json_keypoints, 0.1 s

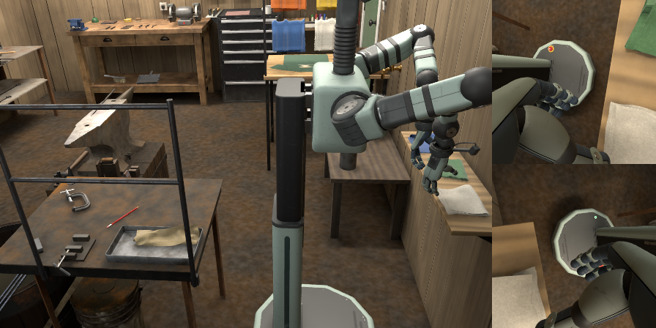R 374 -91 1021, 54 38 -75, -66 -35 -66, 71, tips 13 -3 105, 17 81 106, 3 81 106, -11 82 102. L 374 56 1021, 55 -38 -74, 65 -36 67, 67, tips 13 -1 105, 18 -79 106, 3 -82 105, -11 -81 102. Base. Camera -73 -1282 1724, -12 87 -47, 99 12 -4
{"right": {"points": [309.2, -137.6, 1110.3, 404.5, -75.5, 1050.8, 343.9, -107.4, 990.4], "thumb": [13.0, -3.2, 105.2], "index": [17.5, 80.7, 105.5], "middle": [3.2, 80.8, 105.6], "ring": [-10.6, 81.5, 102.4]}, "left": {"points": [308.0, 101.6, 1110.4, 402.5, 40.3, 1050.5, 345.9, 71.2, 992.4], "thumb": [12.8, -1.2, 105.2], "index": [17.7, -79.0, 105.9], "middle": [3.3, -82.1, 105.4], "ring": [-10.6, -81.2, 102.2]}, "base": [0.0, 0.0, 0.000]}

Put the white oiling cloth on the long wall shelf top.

{"right": {"points": [309.5, -137.8, 1110.0, 402.0, -77.1, 1047.7, 346.6, -106.3, 992.7], "thumb": [13.0, 0.4, 105.7], "index": [17.5, 78.3, 106.0], "middle": [3.2, 79.2, 105.6], "ring": [-10.6, 82.1, 102.4]}, "left": {"points": [308.2, 101.2, 1110.3, 399.7, 41.6, 1047.2, 348.9, 69.3, 995.3], "thumb": [12.8, -4.8, 105.2], "index": [17.8, -77.0, 105.8], "middle": [3.3, -79.6, 105.4], "ring": [-10.6, -81.5, 102.3]}, "base": [0.0, -0.1, -0.001]}
